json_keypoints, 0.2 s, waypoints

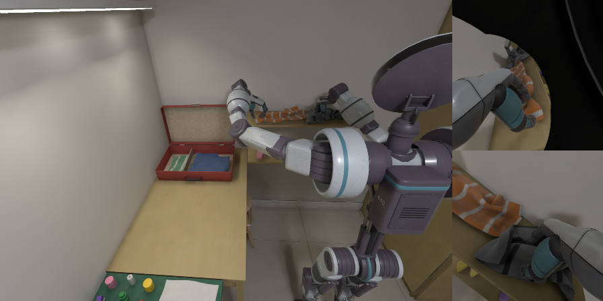R 837 -41 376, 2 0 -100, 99 12 2, 37, tips 22 29 154, 30 87 154, 6 87 155. L 814 399 402, 9 -6 -99, -12 99 -7, 40, tips 21 -28 153, 29 -88 155, 6 -88 154. Base. Camera -593 490 1056, 82 9 -56, 7 -100 -6
{"right": {"points": [835.4, -40.6, 496.2, 808.9, -44.4, 375.7, 865.9, -37.4, 376.6], "thumb": [21.6, 29.1, 153.6], "index": [30.2, 87.0, 154.5], "middle": [5.9, 86.9, 154.6]}, "left": {"points": [803.7, 405.6, 521.0, 810.8, 428.7, 399.6, 817.9, 368.8, 403.7], "thumb": [21.4, -27.5, 152.9], "index": [29.4, -88.4, 154.6], "middle": [5.8, -88.4, 154.4]}, "base": [0.0, 0.0, 0.000]}

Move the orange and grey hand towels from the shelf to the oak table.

{"right": {"points": [836.5, -41.3, 494.1, 808.8, -45.1, 373.8, 866.9, -38.0, 374.4], "thumb": [21.7, 28.9, 153.6], "index": [30.3, 87.0, 154.5], "middle": [5.6, 88.1, 155.0]}, "left": {"points": [803.7, 404.2, 512.0, 811.2, 427.8, 390.7, 818.3, 367.9, 394.6], "thumb": [21.5, -27.5, 152.9], "index": [29.4, -88.8, 154.3], "middle": [5.8, -88.3, 154.4]}, "base": [0.1, 0.1, 0.000]}
